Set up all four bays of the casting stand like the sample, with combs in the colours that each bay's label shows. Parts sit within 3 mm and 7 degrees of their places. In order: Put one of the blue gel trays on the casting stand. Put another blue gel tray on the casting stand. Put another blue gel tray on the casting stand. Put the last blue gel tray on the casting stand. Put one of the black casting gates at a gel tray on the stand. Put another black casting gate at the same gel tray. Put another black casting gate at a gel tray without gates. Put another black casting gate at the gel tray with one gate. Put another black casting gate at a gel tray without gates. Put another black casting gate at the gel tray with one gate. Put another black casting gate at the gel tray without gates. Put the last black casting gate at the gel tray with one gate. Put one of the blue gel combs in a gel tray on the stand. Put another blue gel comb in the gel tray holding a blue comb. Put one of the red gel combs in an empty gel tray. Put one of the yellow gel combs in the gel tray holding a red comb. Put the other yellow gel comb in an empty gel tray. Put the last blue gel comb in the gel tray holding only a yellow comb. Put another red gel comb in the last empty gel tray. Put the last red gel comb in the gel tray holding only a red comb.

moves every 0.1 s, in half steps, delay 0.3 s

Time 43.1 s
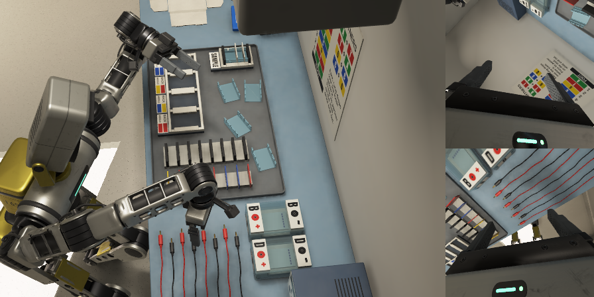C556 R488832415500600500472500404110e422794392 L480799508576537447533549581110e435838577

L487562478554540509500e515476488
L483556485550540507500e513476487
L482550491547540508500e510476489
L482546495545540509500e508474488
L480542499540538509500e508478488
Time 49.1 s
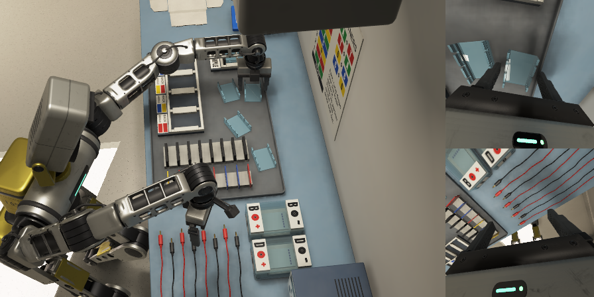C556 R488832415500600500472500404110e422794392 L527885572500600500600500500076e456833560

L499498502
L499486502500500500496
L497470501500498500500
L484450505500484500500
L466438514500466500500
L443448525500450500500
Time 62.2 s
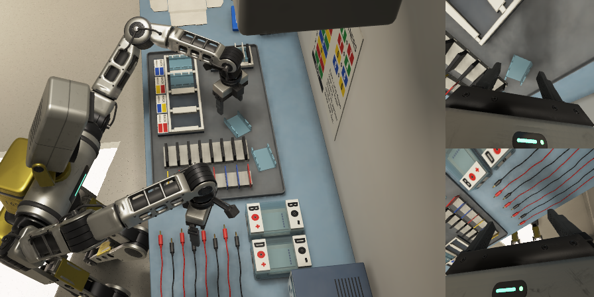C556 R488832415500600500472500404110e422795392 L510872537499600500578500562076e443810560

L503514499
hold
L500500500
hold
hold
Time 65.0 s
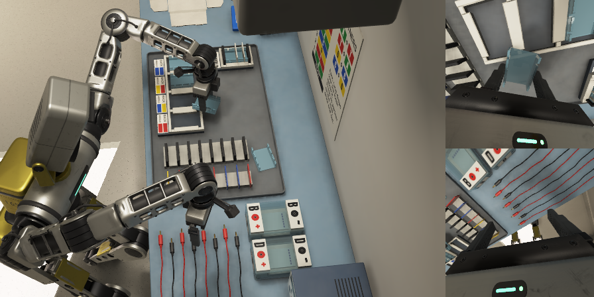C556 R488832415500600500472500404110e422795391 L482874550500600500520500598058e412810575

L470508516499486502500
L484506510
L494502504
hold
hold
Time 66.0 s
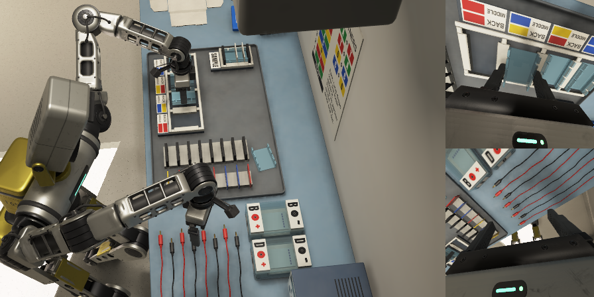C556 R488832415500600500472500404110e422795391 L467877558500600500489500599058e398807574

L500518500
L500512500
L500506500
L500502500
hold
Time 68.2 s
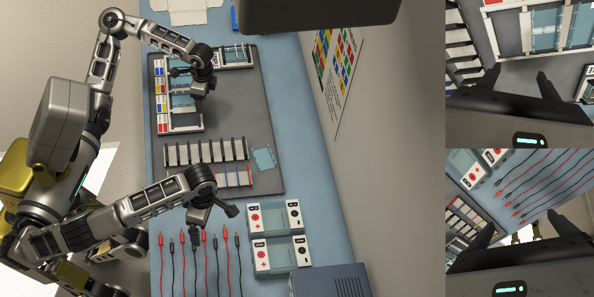C556 R488832415500600500472500404110e422795392 L489867540499600501533500595076e424808570

L582500425499548497500
L582502427501548498500
L583504428501550498500e577512427
L583506428499550497500e576528429
L580516430498548499500
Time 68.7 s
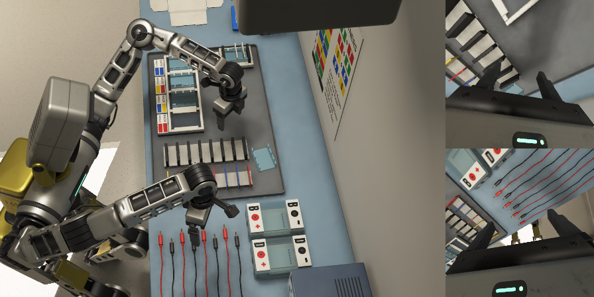C556 R488832415500600500472500404110e422795392 L511868520499600501571500571076e447804552

L576526433500548500500
L564536445501540498500e554544433
L544544462499526497500e540552464
L526542479499514497500e524544488
L513530491e513526496
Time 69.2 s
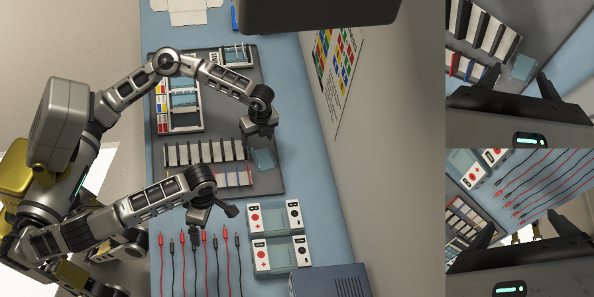C556 R488832415500600500472500404110e422795392 L530873503499600500594501535076e465813532

L506516496501502498500
hold
hold
hold
L498510499
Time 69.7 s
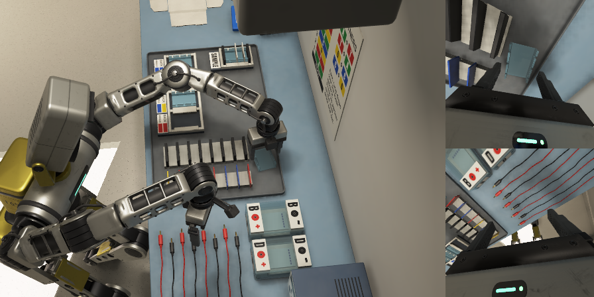C556 R488832415500600500472500404110e422795392 L534880500500600500596500529076e469820530

L498520499
L500524500
L500518500
L500510500
L500506500
hold
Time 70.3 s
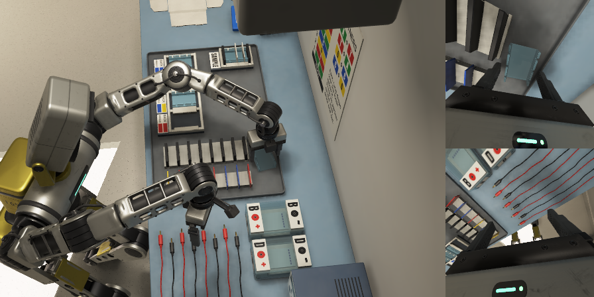C556 R488832415500600500472500404110e422795391 L534884500500600500596500529076e469821530

hold
L500498500500500500479
hold
L500500500
hold
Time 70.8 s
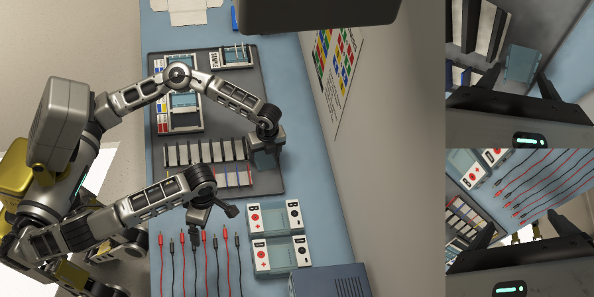C556 R488832415500600500472500404110e422795391 L534885500500600500596500529076e469821530

hold
L500500500500500500496
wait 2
R500496500 L500496500
R500484500e498482504 L500484500e499486502
R500468500e498464504 L500468500e499468502
R500454500e499456502 L500454500e499456502
R500448500e503458504 L500446500e497452501
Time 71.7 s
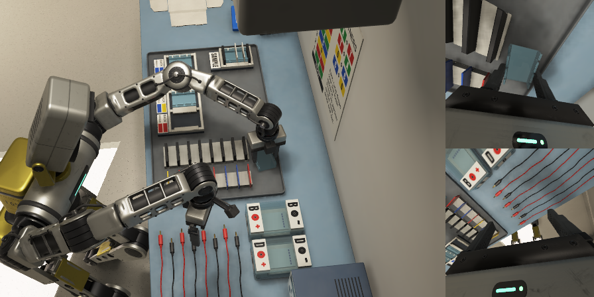C556 R488831415500600500472500404110e422793392 L534883500500600500596500529057e469820530

R500450500e503458504 L500448500e498454499
R500456500e501458503 L500456500e500456500
R500460500e500458500 L500460500e500458500
R500460500e500458500 L500460500e500458500
R500462500e499458497 L500462500e499460502
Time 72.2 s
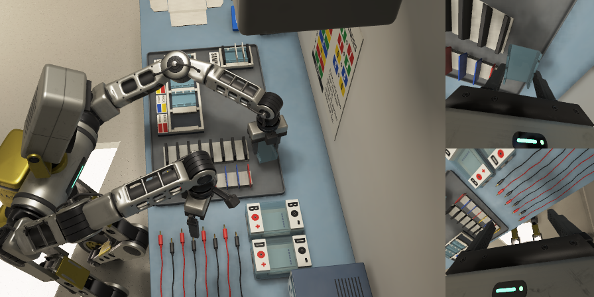C556 R488818415500600500472500404110e422782393 L534870500500600500596500529057e469808530

R500472500e498458495 L500472500e501464503
L500488500
hold
hold
hold
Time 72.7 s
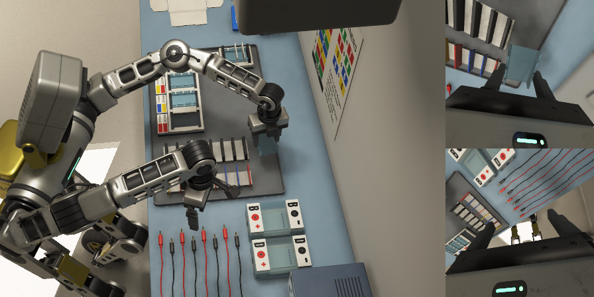C556 R488810415500600500472500404110e422771392 L534862500500600500596500529057e469799530

hold
L488496505500498500500
L474496516500494500500
L451496531500478500500
L428496545500462500500
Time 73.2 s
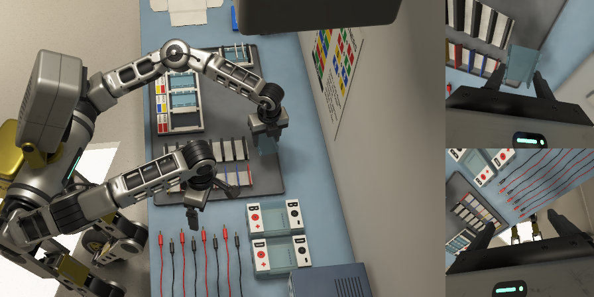C556 R488810415500600500472500404110e422772392 L533862500500600500596500529057e468799531

L416496552500450500500
L410498555499442502500
L407500556499440502500e430500590
L407500556499440502500e429516587
L407500556501438503500e425526583
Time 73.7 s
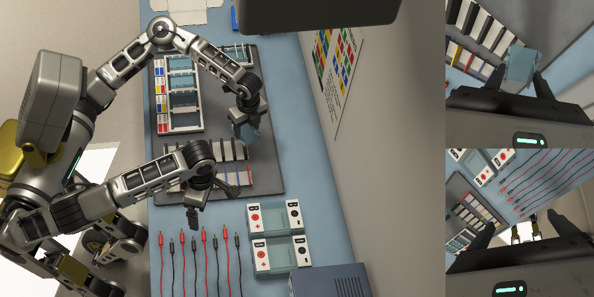C556 R488810415500600500472500404110e422772392 L514861512501600500579499561057e455792551

L407500556501438503500e425546579
L409506557502440501500
L411512556502442501500
L422520548501448503500
L434528538501452503500e460672522
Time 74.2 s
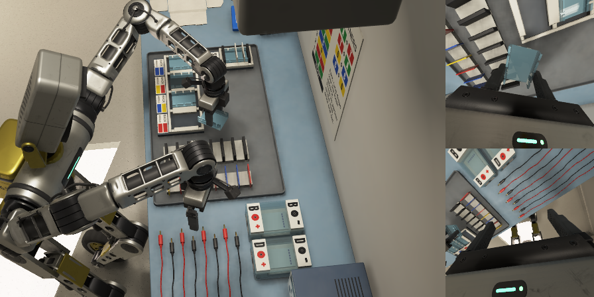C556 R488810415500600500472500404110e422772392 L489862526501600499534500594057e435803574

L444538535501458503500e462646501
L458546530503466504500e458590499
L471544521504478502500e464542500
L487532512502490501500e477516502
L496518504e487502503
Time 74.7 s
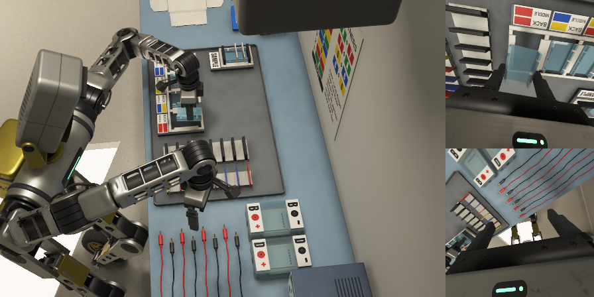C556 R488810415500600500472500404110e422772392 L473870536501600499494501600057e422841580

L499508502
hold
hold
L500508500
L500518500e495496502
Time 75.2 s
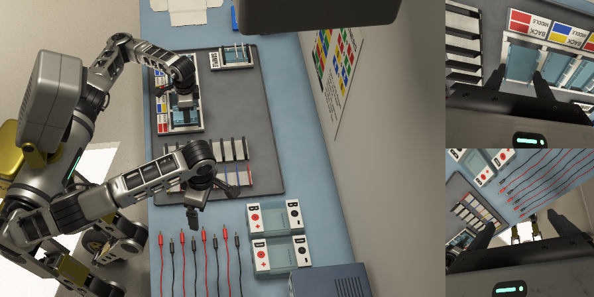C556 R488810415500600500472500404110e422772392 L471875537500600500490500599057e418843581

L500522500e491490504
L499520502
L499516502
L500514500500498500500
hold
hold
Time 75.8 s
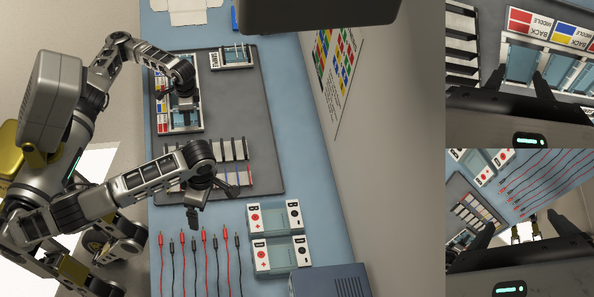C556 R488810415500600500472500404110e422772392 L471880537500600500490500599057e416843581

hold
L500500500500500500512
hold
hold
hold
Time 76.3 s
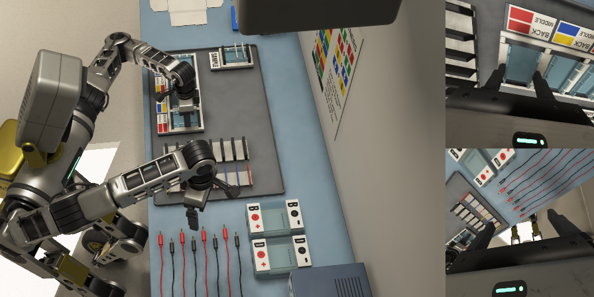C556 R488810415500600500472500404110e422772392 L471881537500600500489500599058e416843581

L500494500
L500484500
L500466500
L500448500
L500440500
L500444500
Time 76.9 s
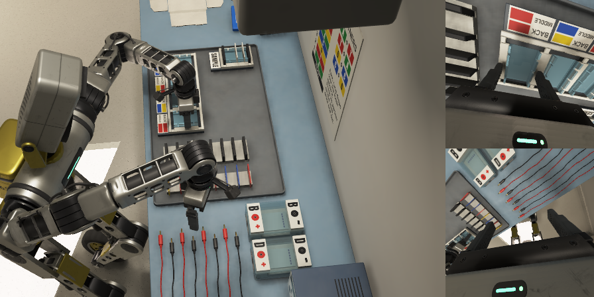C556 R488810415500600500472500404110e422772392 L471879537500600500489500599069e417842581

L500458500
L500472500
L500486500
hold
L500500500
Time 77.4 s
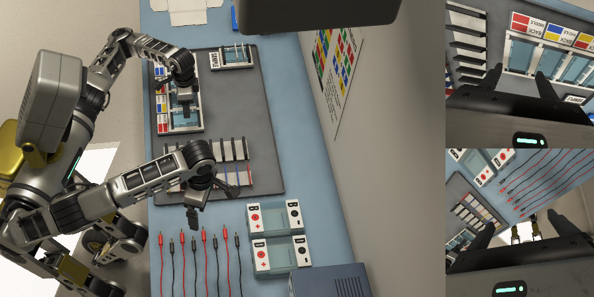C556 R488810415500600500472500404110e422772392 L471865537500600500489500599069e421837581

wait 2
B497500500
B490500500
B484500500
B487500500
hold
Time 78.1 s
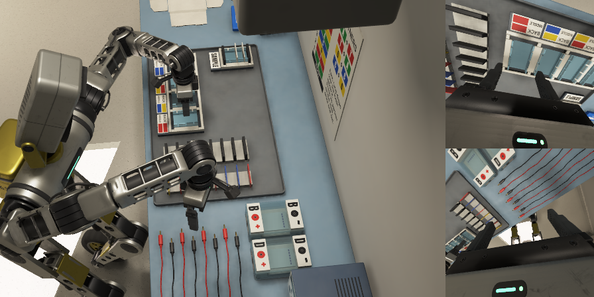C556 R487810416500600500472500404110e420772392 L470864538500600500489500599069e419837582

hold
L503500499
hold
hold
hold
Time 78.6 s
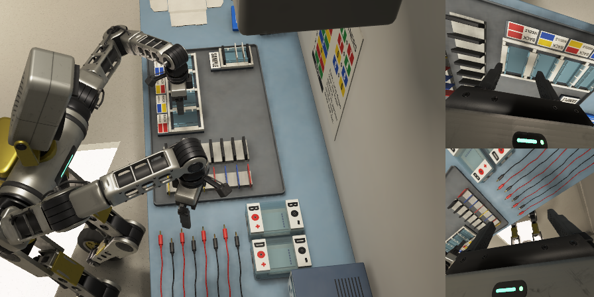C556 R483810417500600500472500404110e417772393 L466864539500600500489500599069e416837583

L496498487500508500460
L490496470500518500460
L488496456500538500465
L486498448500556500500
L484498443500566500500
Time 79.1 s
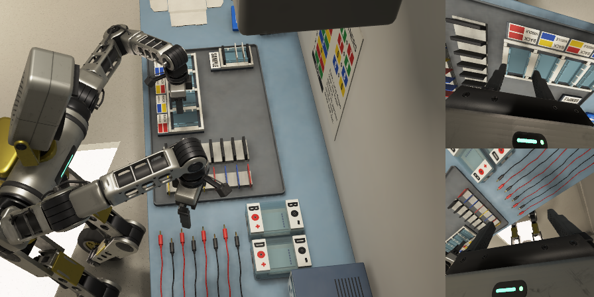C556 R483810417500600500472500404110e417772393 L465863536500600500495500600029e417835583

L482500442500568500500
L482500442500570500500
L484502443499568502500
L484506443499568502500
L484512443498568499500e534442472
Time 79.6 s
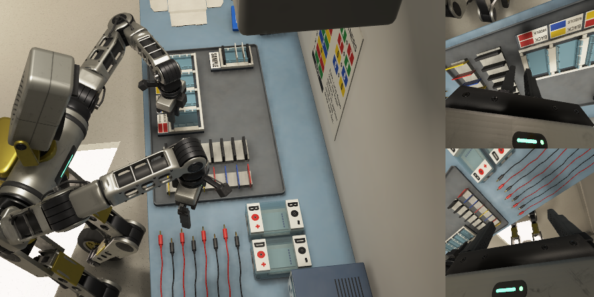C556 R483810417500600500472500404110e417772393 L461863521500600501552499586020e424820581

L485520445498568499500e535452471
L487528451497568501500e537460467
L490538462499564502500e535474471
L493544474500556500500
L496538485498534499500
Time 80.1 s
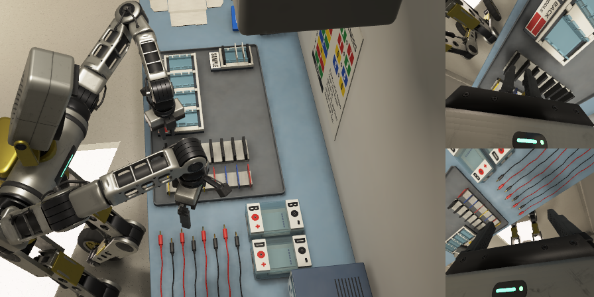C556 R483810417500600500472500404110e417772393 L457868506500600500593500538020e434804573

L498524495498514499500
L498512499
L500504500
hold
hold
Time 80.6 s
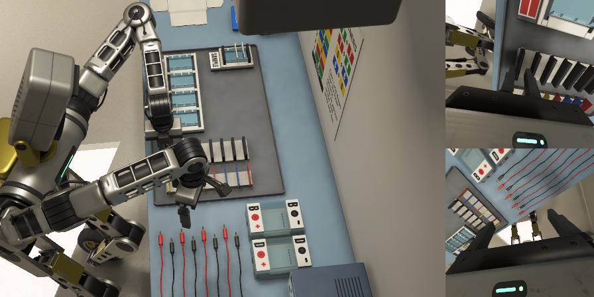C556 R483810417500600500472500404110e417772393 L456876502500600500599500511020e439802570

L500516500
L501532498
L501538498
L500534500
L500520500
L500508500
